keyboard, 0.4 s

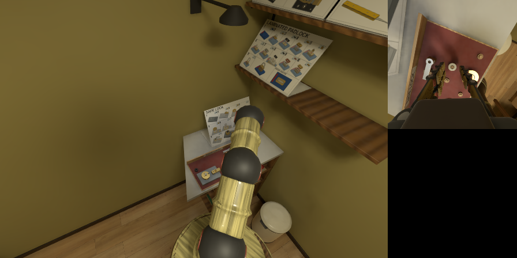R 302 1029 753, 0 100 0, 76 0 -65, 40. Base. Camera 1085, 0 71 70, 100 0 0

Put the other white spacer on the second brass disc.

> f3
